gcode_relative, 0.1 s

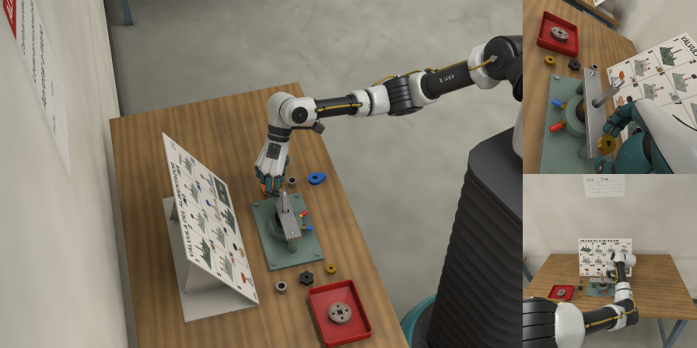R 492 -439 111, 0 -2 -100, 76 65 -1, 37, tips 15 21 124, 24 72 125, 7 72 125, -10 40 66, -21 39 60. Base. Camera 1062 681 1562, -28 -61 -74, -88 48 -5

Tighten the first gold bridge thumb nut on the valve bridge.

G91 G1 X0.8 Y-0.1 Z0.2 A0.3 B-0.2 C8.6 S36.9
